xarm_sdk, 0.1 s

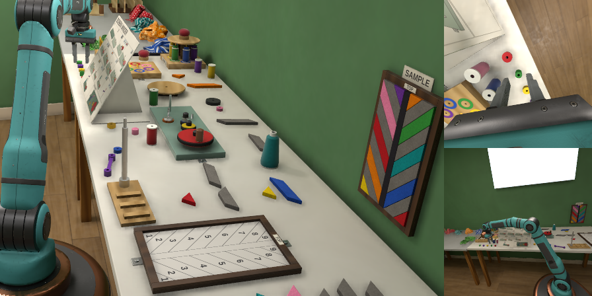R 543 665 69, 0 -1 -100, -83 56 0, 35. Base. Camera -342 -1340 690, 58 71 -41, 79 -60 8
arm.set_servo_cartesian([542.7, 665.1, 68.7, -179.9, -0.4, -124.2])
arm.set_gripper_position(270)
base.move(0.0, 0.0, 0.0)

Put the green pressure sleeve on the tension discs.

arm.set_servo_cartesian([544.7, 671.2, 50.9, -179.9, -0.1, -124.2])
